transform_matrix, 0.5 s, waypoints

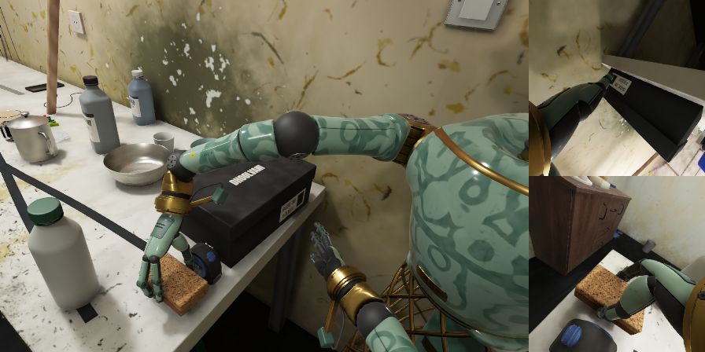R 499 -178 793, -18 25 -95, 80 60 0, 58, tips 13 6 105, 18 79 107, 3 76 105. L 279 -173 830, 62 -78 7, 75 62 23, 24, tips 47 -87 62, 22 -119 83, 4 -128 85. Camera 496 181 1235, -32 -78 -54, -94 34 7
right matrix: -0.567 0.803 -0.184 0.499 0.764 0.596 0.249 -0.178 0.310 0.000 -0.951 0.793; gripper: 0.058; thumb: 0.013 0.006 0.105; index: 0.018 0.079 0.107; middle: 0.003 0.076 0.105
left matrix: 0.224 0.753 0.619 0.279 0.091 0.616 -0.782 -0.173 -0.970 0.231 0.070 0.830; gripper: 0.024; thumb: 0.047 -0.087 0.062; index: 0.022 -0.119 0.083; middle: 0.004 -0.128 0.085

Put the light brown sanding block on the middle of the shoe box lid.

right matrix: -0.554 0.811 -0.190 0.469 0.772 0.585 0.247 -0.221 0.312 -0.009 -0.950 0.886; gripper: 0.043; thumb: 0.013 0.020 0.104; index: 0.018 0.075 0.108; middle: 0.003 0.067 0.104
left matrix: 0.225 0.754 0.617 0.279 0.089 0.615 -0.783 -0.173 -0.970 0.231 0.071 0.830; gripper: 0.023; thumb: 0.047 -0.088 0.062; index: 0.023 -0.121 0.080; middle: 0.004 -0.129 0.085
